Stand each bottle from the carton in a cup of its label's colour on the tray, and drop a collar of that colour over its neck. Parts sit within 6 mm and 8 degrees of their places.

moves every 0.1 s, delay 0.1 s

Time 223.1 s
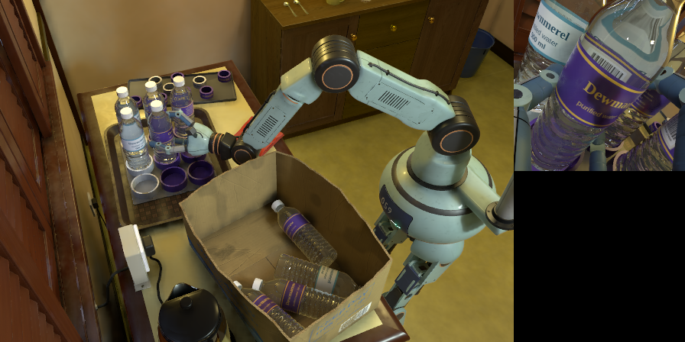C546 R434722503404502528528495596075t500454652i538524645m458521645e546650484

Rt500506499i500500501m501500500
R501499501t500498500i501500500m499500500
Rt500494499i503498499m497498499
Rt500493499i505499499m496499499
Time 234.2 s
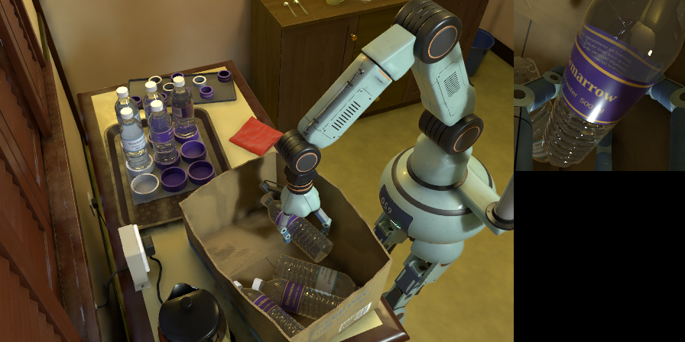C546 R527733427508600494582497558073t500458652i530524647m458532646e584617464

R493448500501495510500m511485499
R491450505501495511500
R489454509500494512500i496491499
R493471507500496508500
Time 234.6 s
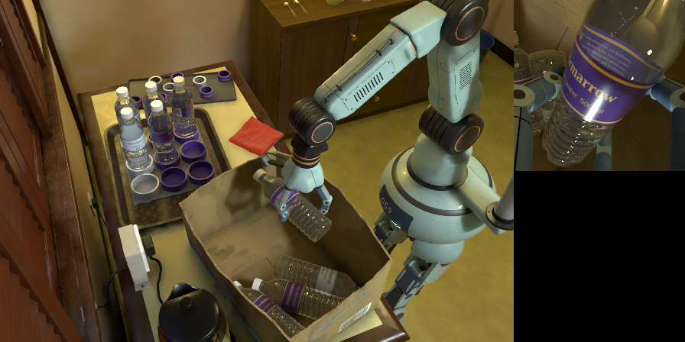C546 R523709428492600495576510565072t500458652i530524647m458532647e596610469

R498491503
hold
hold
hold
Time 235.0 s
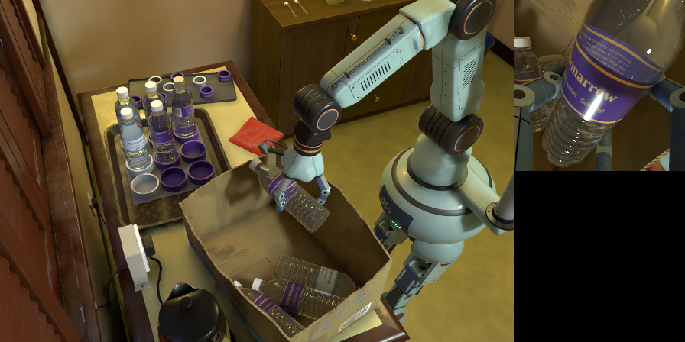C546 R521704429487599495574513566072t500458652i530524647m458532647e601608472

hold
hold
R501499500
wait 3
R494487511500498504500
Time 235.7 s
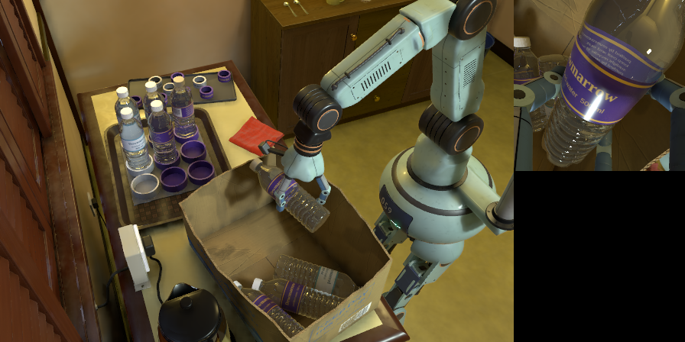C546 R522704429487599495574513566072t500458652i530524647m458532647e601608472

R487476522500497509500
R483469530500496512500
R481468534501495513500
R479468536501495514500
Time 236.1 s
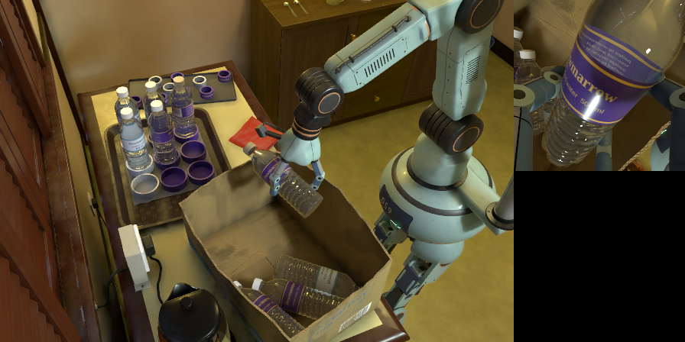C546 R517698435479598494570519569072t500458652i530524647m458532647e606606476

R478470537502495514500
R477472539503496515500
R476475539503496516500
R476481540504496516500
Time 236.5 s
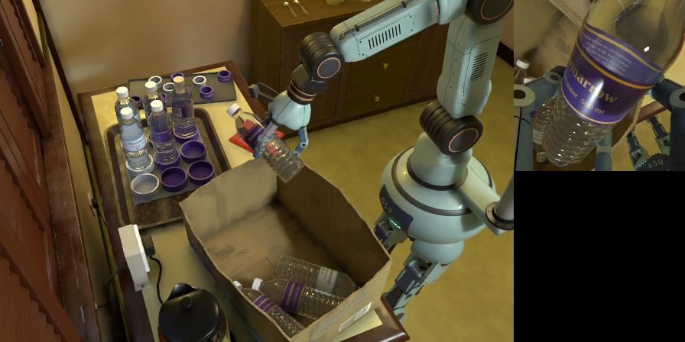C546 R506683454458590494558532575072t500458652i530524647m458532647e614605480

R475487541505496516500
R473494541506496516500
R472502541507497517500
R473510539508498517500
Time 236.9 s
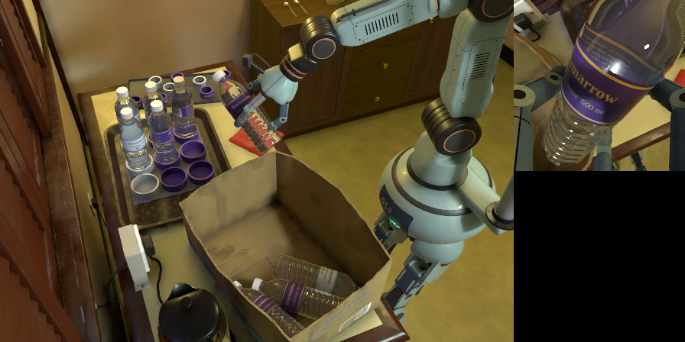C546 R495677469440580495546539580072t500459652i530524647m458532647e617604482

R474515536509498516500
R475519534510499515500
R476520530511501515500
R478520526511502514500
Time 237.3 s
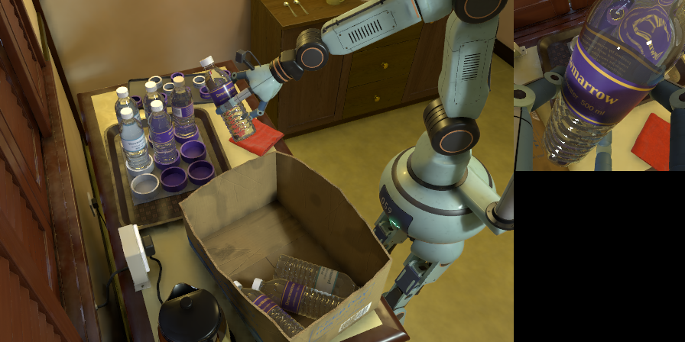C546 R481683488421562503533537587072t500459652i529525647m458532647e609605482

R478521526512504513500
R478522524513505512500
R479523521514506512500
R479524517514506512500
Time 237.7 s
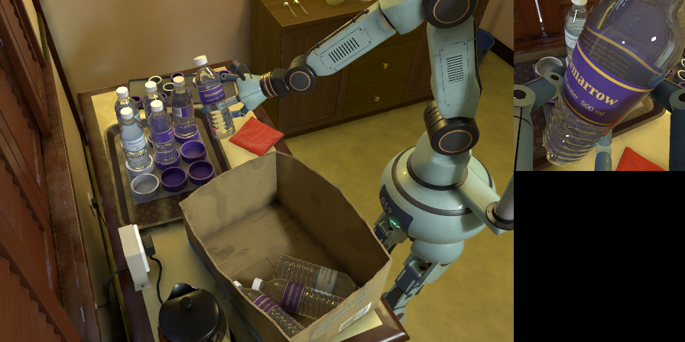C546 R473690498412546514530529591071t500459652i529525647m458532647e595609484

R480525514513506510500
R481526512512506509500
R481527509511506508500
R483526506509505507500
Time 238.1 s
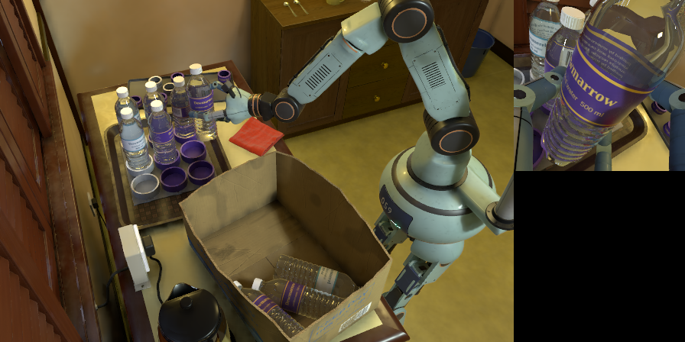C546 R462702507408524531535515593071t500459652i528525647m458531647e576619484

R486523503507504505500
R493514501
hold
R501499500
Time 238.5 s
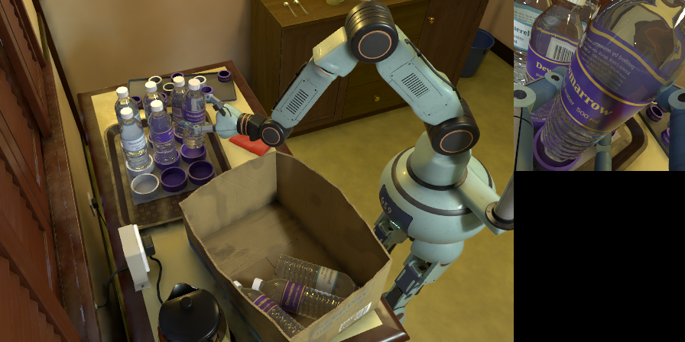C546 R456711509409514538540508591068t500460652i527524647m459530647e562629483

hold
hold
hold
R500498499
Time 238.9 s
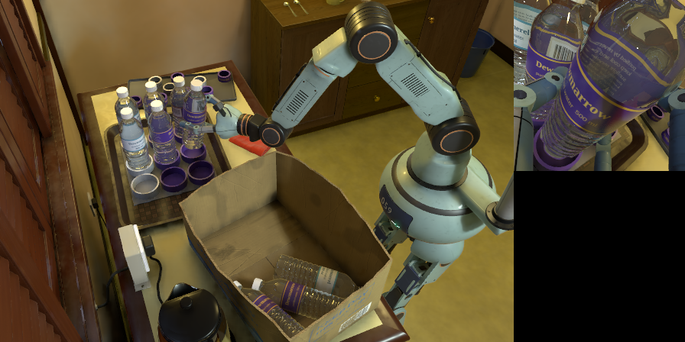C546 R456711509409514538540508592068t500460652i527524647m459530647e562629483

hold
R500498500
R500498500
hold
hold
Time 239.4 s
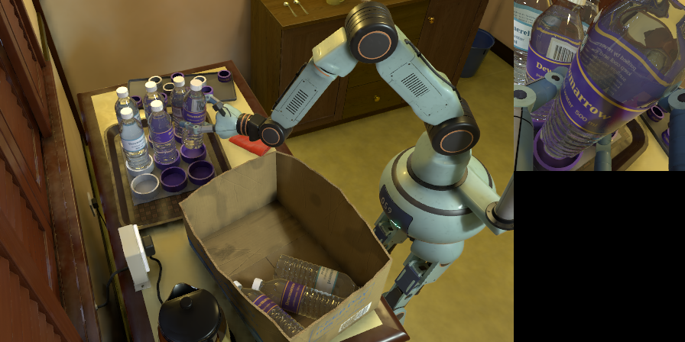C546 R456711509409514538539508592068t500460652i527524647m459530647e562629483

R497502500500501497500
R493505500500502493500
R492509500500503491500
R493512501500503491500
